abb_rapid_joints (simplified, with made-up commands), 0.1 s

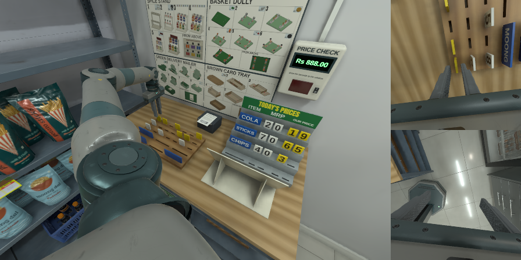R joints -15 130 20 118 -55 74 -145, 457 -390 351, 0 0 -100, 0 -100 0, 128. L joints 74 92 -91 57 -80 76 -102, 334 889 79, 0 -1 -100, -91 -41 0, 27. Torso joints 765. Base. Head 57 41. Camera 99 73 639, 41 64 -65, 84 -54 0
T_ROB_R: MoveAbsJ [-14.7,130.0,19.9,118.3,-54.6,73.6,-144.6], v10, fine, tool0;
T_ROB_R: g_MoveTo 128.0;
T_ROB_L: MoveAbsJ [73.7,91.9,-90.8,56.6,-79.6,76.2,-102.2], v10, fine, tool0;
T_ROB_L: g_MoveTo 26.9;
Set_torso [764.8];
Set_base [0.0,0.0,0.0];
Set_head [57.3,40.6];

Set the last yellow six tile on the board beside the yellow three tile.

T_ROB_L: MoveAbsJ [73.6,92.1,-90.8,57.2,-79.7,75.7,-101.9], v30, fine, tool0;
Set_base [0.0,-0.1,0.0];
